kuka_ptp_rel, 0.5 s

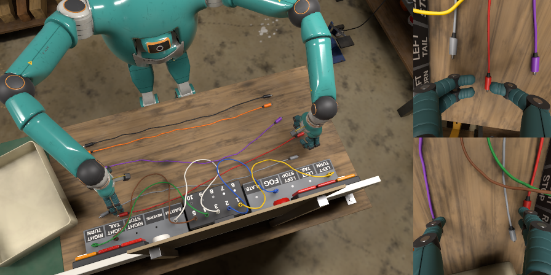R joints 118 65 -106 79 -71 70 -147, 592 -286 28, 2 -1 -100, 100 0 2, 126, tips 0 -75 145, 12 71 148, -12 74 147. L joints 118 70 -115 65 -61 71 -161, 601 406 33, 0 0 -100, -99 -14 0, 22, tips 0 20 130, 12 -19 131, -12 -19 131. Torso joints 418. Base. Camera 884 -59 1110, -33 12 -94, 30 95 1

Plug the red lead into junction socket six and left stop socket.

R: PTP_REL {A1 -0.97, A2 -2.86, A3 0.99, A4 -6.09, A5 0.99, A6 1.36, A7 -3.01}
L: PTP_REL {A1 0.04, A2 0.07, A3 -0.02, A4 0.12, A5 -0.03, A6 -0.03, A7 0.06}
